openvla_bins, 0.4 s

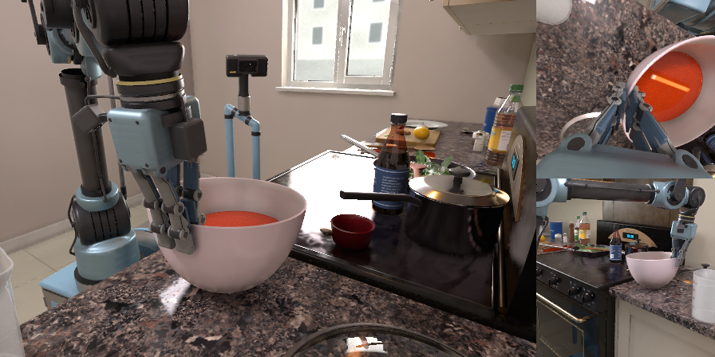R -108 65 400, 5 90 42, 43 -40 81, 7. Camera 320, 0 -95 -32

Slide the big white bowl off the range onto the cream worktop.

112 148 93 137 129 125 0
